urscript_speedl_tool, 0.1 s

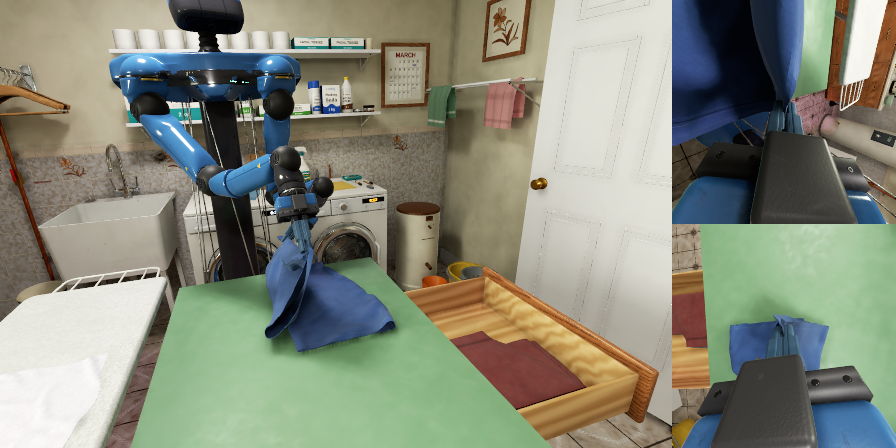R -84 300 729, 20 82 -54, -93 0 -36, 3. L -186 413 1068, -58 71 -40, -77 -64 0, 6. Base. Camera 697, -1 32 95, 100 4 0

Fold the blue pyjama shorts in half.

speedl(in_tool([0.002, -0.015, 0.005, 0.00, 0.00, 0.00]), a=5) # right
rq_move(252) # right
speedl(in_tool([-0.002, -0.011, -0.005, -0.04, 0.02, 0.00]), a=5) # left
rq_move(243) # left
set_base([0.000, 0.000, 0.00])
